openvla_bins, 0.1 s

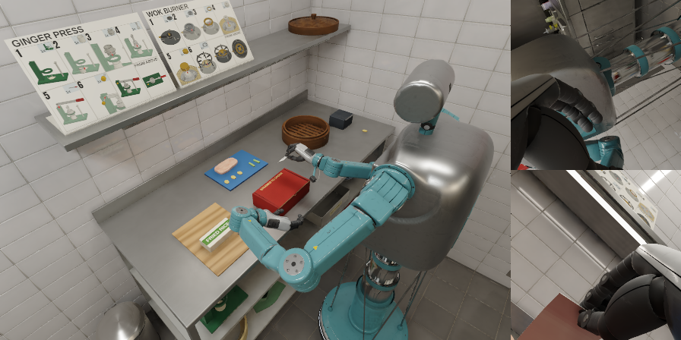R 153 -68 1336, -58 12 81, -47 -86 -20, 0, tips 16 40 124, 21 50 125, 5 52 124. L 130 170 1090, 49 -22 84, -85 -34 41, 56, tips 15 -12 125, 21 -82 125, 4 -82 125. Base. Camera 1027, -6 -78 -62

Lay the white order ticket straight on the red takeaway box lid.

128 128 128 128 128 128 0 128 128 128 128 128 128 128 128 128 128 128 128 128 128 128 149 128 128 128 128 128 128 128 128 128 128 128 128
